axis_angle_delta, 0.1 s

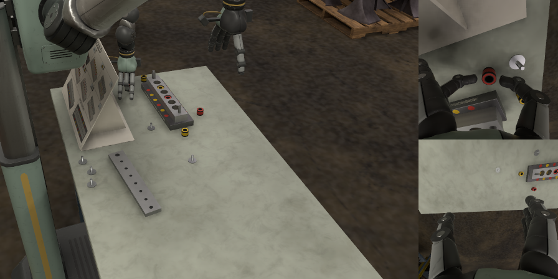R 487 -274 417, 0 0 -100, 0 100 0, 126, tips 0 -75 145, 23 74 147, 0 74 147, -23 74 147. L 346 312 18, 0 1 -100, 39 92 1, 37, tips 0 28 129, 23 -103 129, 0 -26 130, -23 -102 129. Base. Camera -77 -1306 1008, 36 71 -60, 91 -41 6

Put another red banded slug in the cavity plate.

right position: 0.0 0.0 0.0
left position: 0.0 0.0 0.0; gripper: 2.9; thumb: 0.0 -0.5 0.0; index: 0.0 0.0 0.0; middle: 0.0 0.4 0.0; ring: 0.0 0.1 0.0
base: 0.0 0.0 0.0
